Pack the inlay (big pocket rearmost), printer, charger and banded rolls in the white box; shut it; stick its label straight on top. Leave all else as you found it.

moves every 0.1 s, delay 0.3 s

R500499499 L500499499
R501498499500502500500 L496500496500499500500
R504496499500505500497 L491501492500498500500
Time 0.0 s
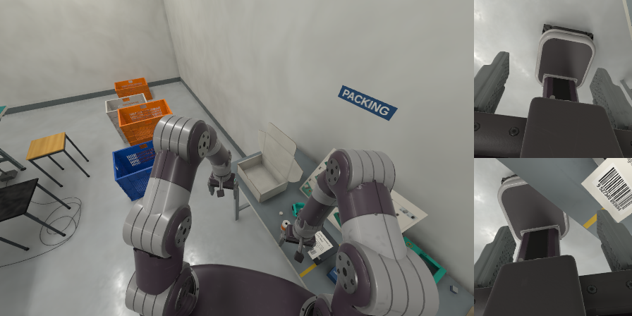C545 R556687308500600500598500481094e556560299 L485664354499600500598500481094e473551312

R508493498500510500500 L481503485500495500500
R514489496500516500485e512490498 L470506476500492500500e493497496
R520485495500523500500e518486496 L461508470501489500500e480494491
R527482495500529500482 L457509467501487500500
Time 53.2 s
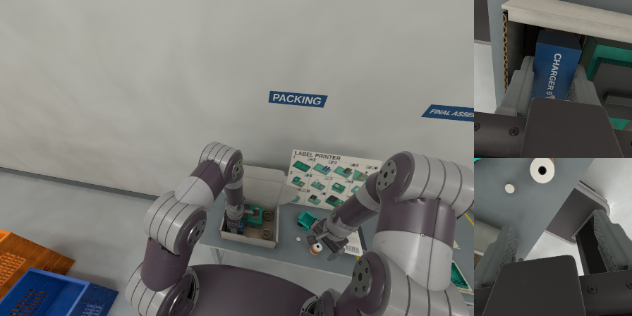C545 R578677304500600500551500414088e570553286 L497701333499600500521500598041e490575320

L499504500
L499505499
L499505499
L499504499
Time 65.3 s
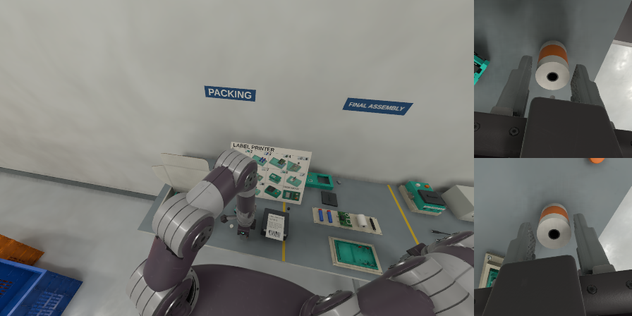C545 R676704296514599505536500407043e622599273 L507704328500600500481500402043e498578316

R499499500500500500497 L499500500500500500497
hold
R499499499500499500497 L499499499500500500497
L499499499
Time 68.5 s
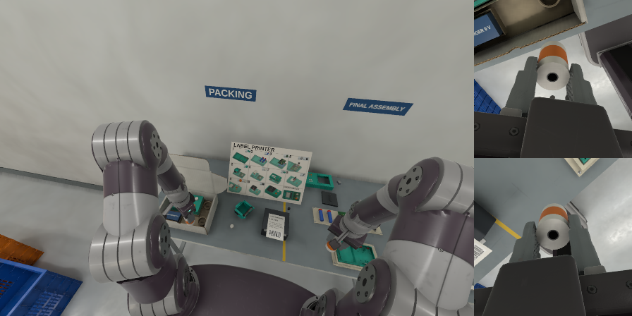C545 R581671307503600501578499438035e570549281 L448670331501600500573500431035e452548304

R475499501499491501500
R488499501500495501500
hold
hold
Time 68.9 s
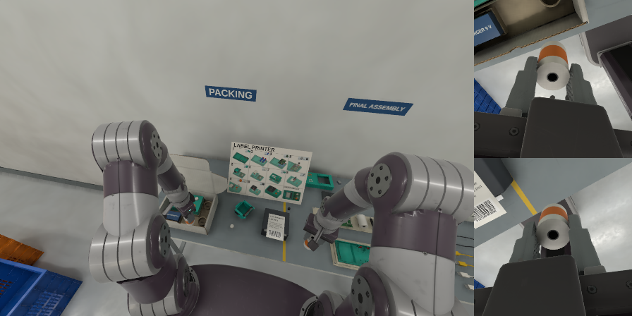C545 R568670308502600500588499452035e561548282 L448670331500600500573500431035e453548304

R500500499500500501500
hold
hold
hold
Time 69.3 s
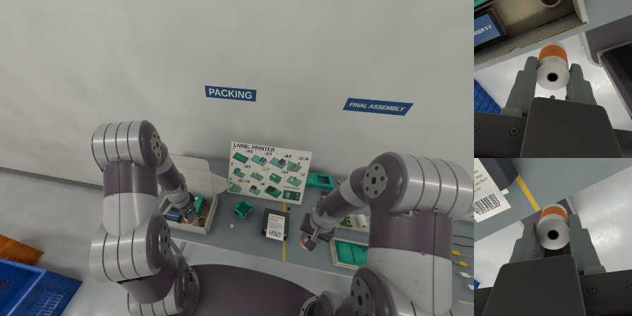C545 R566670308501600500589500454035e560548282 L448670331500600500573500431035e452548304

hold
R501499498
hold
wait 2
B500502500
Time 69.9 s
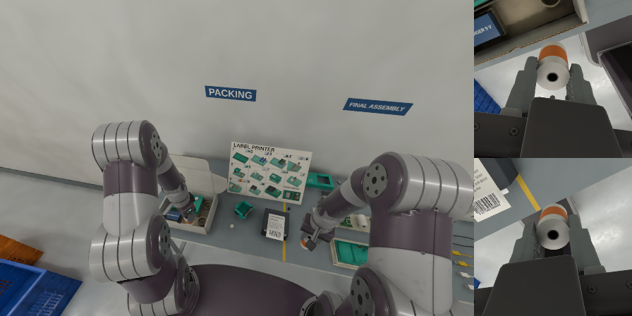C545 R566670308500600500589500454035e561548282 L448670331500600500573500431035e452548304

B499510500
B498521500
B498532499
B497541499
B496550499
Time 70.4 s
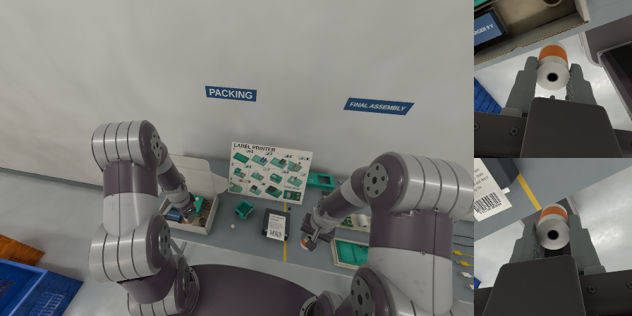C545 R565671308500600500589500454035e558548282 L447670331500600500573500431035e450548304

B496557499
B496563499
B495566499
L499500499 B494569499
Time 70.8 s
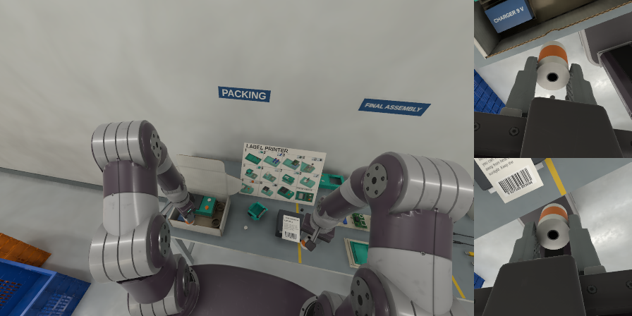C545 R566670308500600500589500454035e563548282 L448670331500600500573500431035e455548303

B495568499
B495567499
B495563500
B496557500
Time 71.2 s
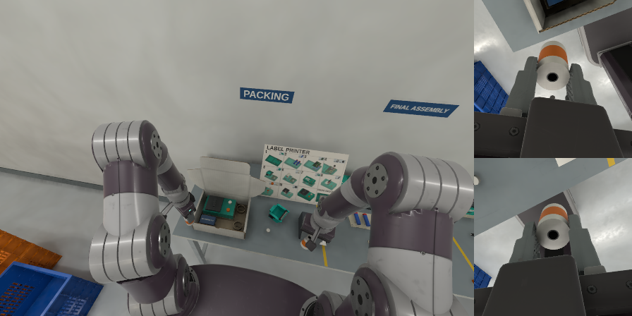C545 R567670308500600500589500454035e561548282 L448670331500600500573500431035e453548304

B497550499
B497542499
B497532499
B498521500
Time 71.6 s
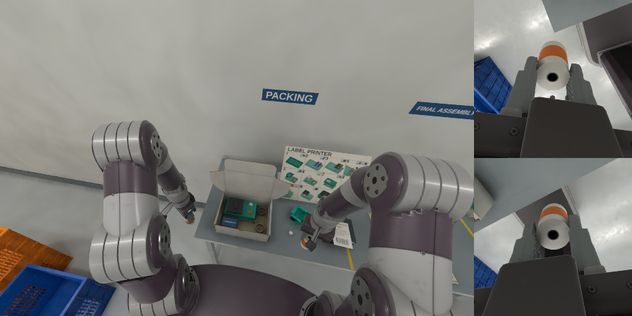C545 R567670308501600500589499454035e562548282 L449670331501600500573500431035e454548304

B499511500
hold
hold
R501500499
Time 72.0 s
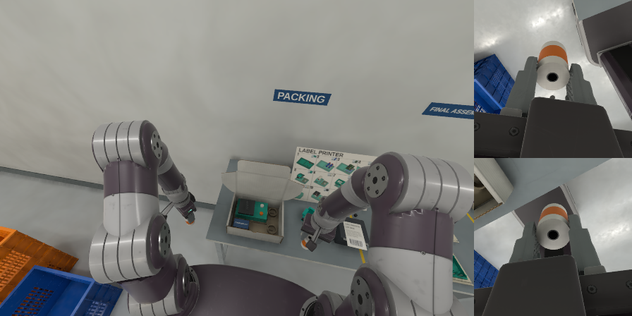C545 R567670308501600500589500454035e562548282 L449670331501600500573500431035e454548304

hold
hold
hold
hold
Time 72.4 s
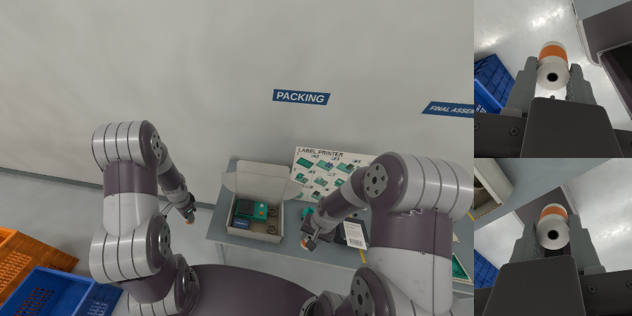C545 R566670308500600500589500454035e560548282 L448670331500600500573500431035e452548304

hold
R498500505501498500500
R493500514501496499500
R487501527502493499500
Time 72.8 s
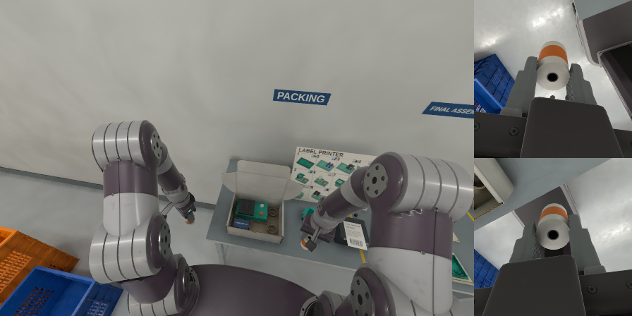C545 R567670308500600500589500454035e561548282 L448670331500600500573500431035e452548304

R483502539503490499500
R480503547504490499500
R478503551505490499500
R477505551506491499500
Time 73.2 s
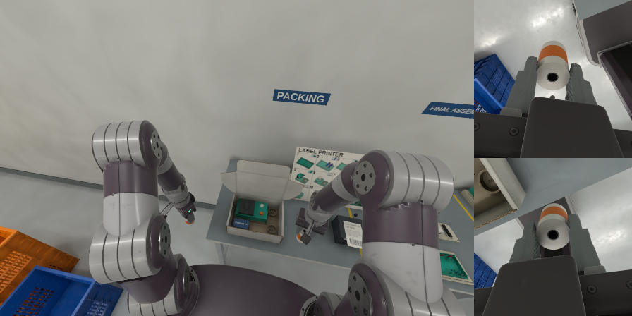C545 R561671321502600503593499464035e558551288 L448670331500600500573500431035e452548304

R477508550506492499500
R478512547505493500500
R481514542505495500500
R486512531504496500500
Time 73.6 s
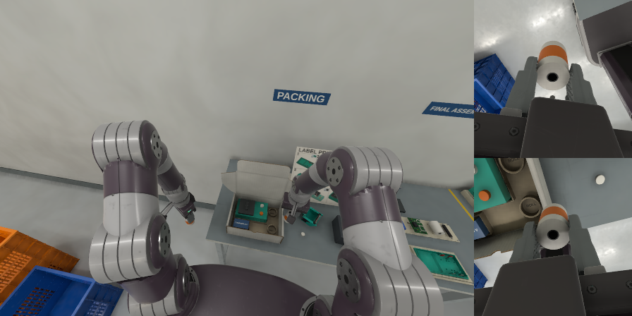C545 R552674340503600509597500475035e552557298 L448670331500600500573500431035e452548304

R492508519
R496503508502499500500
hold
hold
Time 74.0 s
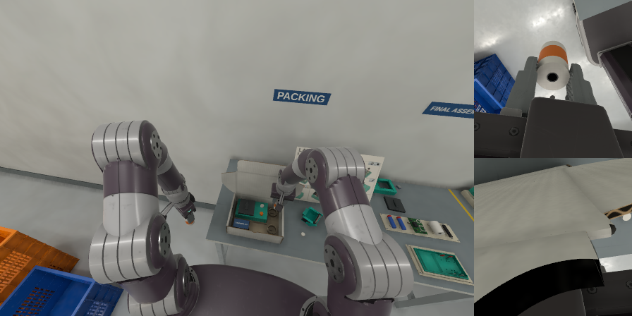C545 R546679354503599513598500481035e548565305 L448670330500600500573500431035e453548303

R501499499
hold
hold
R501499499
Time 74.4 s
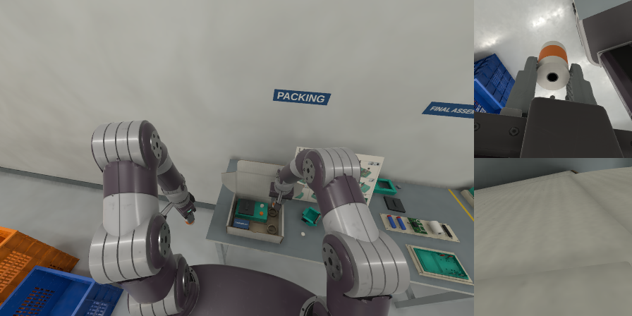C545 R545679355503599515598500481035e548566306 L448670331500600500573500431035e452548303

R501499499
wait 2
R499504502
R498510504
R498518504
R499525502
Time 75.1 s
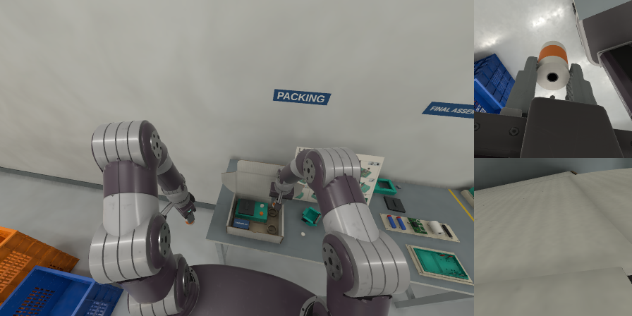C545 R546680355503599515598500481035e548566306 L448670331500600500573500431035e452548303

R500528500
R501526499
R501520498
R500513499
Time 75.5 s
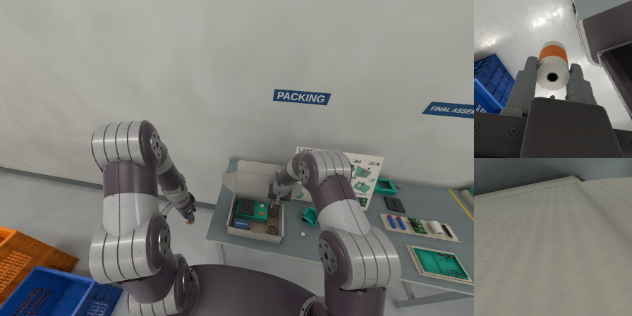C545 R545689356503599514598500481035e547574311 L448670331500600500573500431035e453548303

R500505499
hold
hold
hold
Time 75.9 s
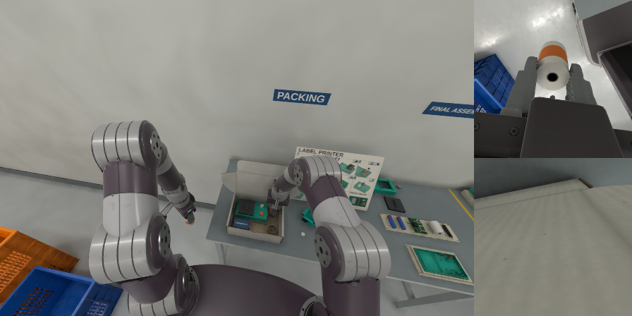C545 R545697356503599515598500481035e547579313 L448670331500600500573500431035e452548303

R500500499
R500502499
R500503499
R501504499
R501504499
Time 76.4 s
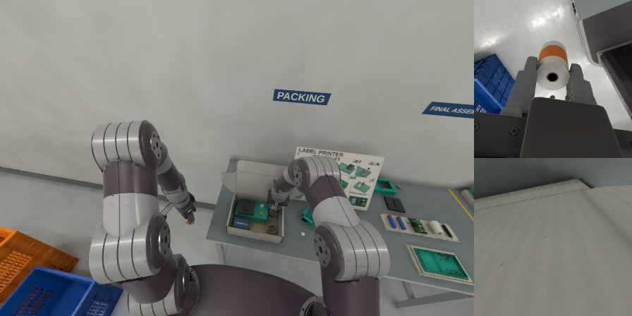C545 R545697356503599515598500481035e547579313 L448670331500600500573500431035e452548303

R500505498
R500505498
R500504499
R500504499
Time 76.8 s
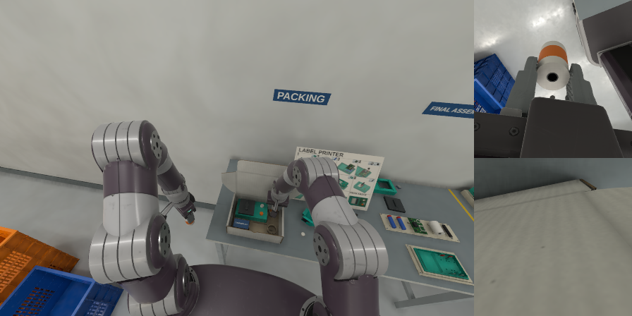C545 R545699356503599515598500481035e547581314 L448670331500600500573500431035e452548303

R500505499
R501505499
R501504499
R500503499
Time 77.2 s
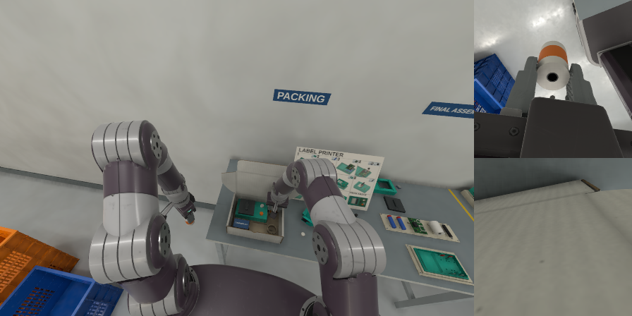C545 R545701356503599515598500481035e547583315 L448670331500600500573500431035e452548303

R500502499
hold
hold
hold
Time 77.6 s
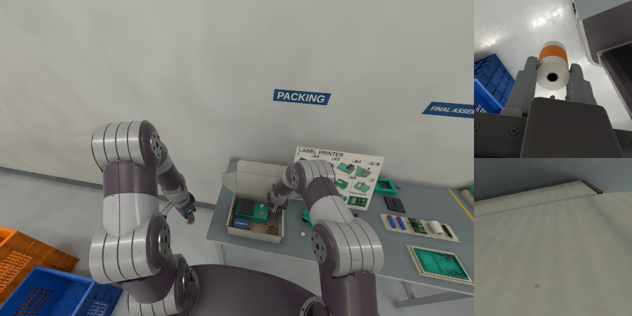C545 R545703356503599515598500481035e547584315 L448670331500600500573500431035e452548303

R500499499
hold
hold
hold
R501499499500500500504
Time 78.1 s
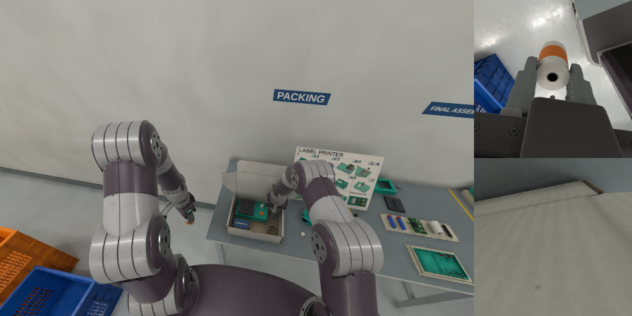C545 R545703356502599515598500481035e547584315 L448670331500600500573500431035e452548303

hold
hold
hold
hold
hold
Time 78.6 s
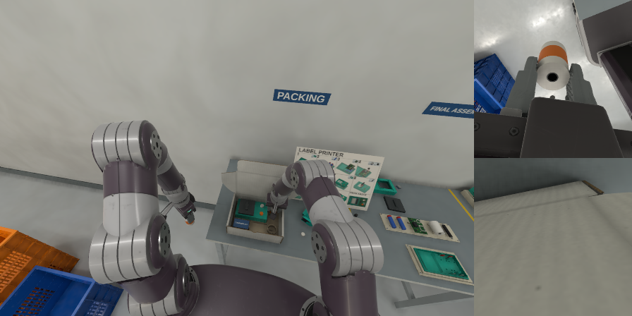C545 R545703356503599515598500481039e547584315 L448670331500600500573500431035e452548303

R500491499 L507499499500503500500
R500481498 L515499499500506500500
R501464497 L529500500500512500500
R505452494500501500500 L542501501500518500500
R520458481499505501500 L553501501500522500500
R535474467498509501500 L560500501501523499500
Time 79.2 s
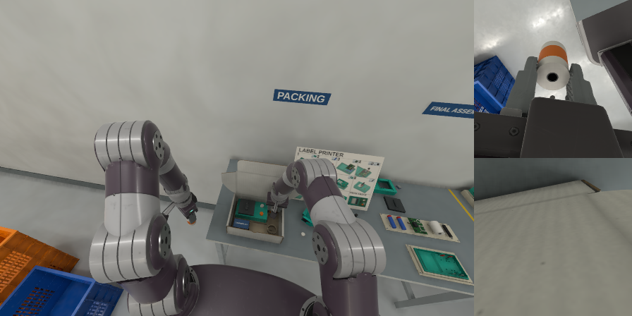C545 R545698356503599515598500481039e547578312 L453670331500600500568500427035e457548304

R545487458497513501500 L563500501501524499500
R548493456496515501500 L563501501500523499500
R548495455496516501500 L562502502500522499500
R548495455496517501500 L562502502500520499500
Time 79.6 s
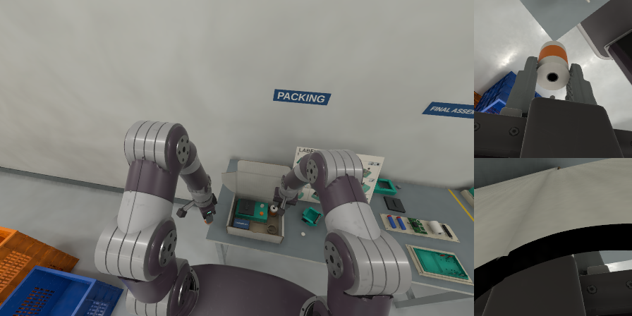C545 R557683345503599513595501470039e555565303 L478671332500600500538501408035e471549304

R547495454496519501500 L562503501500519498500
R547496454496521501500 L562504501500517498500
R548495454497522502500 L561506502500515499500
R547495455497522502500 L560508502500514499500
